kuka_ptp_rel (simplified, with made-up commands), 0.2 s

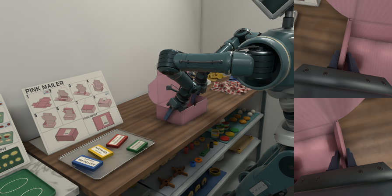R joints 96 27 -121 100 70 -59 84, 501 -121 829, 31 -4 -95, -4 -100 3, 21. L joints 91 21 -124 101 49 -67 94, 510 117 808, 52 17 -84, -1 -98 -20, 25. Torso joints 375. Base. Camera -240 1124 1340, 63 -71 -32, -76 -65 -4

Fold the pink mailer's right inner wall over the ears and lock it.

R: PTP_REL {A1 0.49, A2 -3.09, A3 -2.48, A4 1.55, A5 -6.28, A6 -5.29, A7 5.24}
R: GRIP(11.2)
L: PTP_REL {A1 0.02, A2 0.03, A3 0.00, A4 0.06, A5 -0.02, A6 -0.02, A7 0.03}
L: GRIP(24.0)
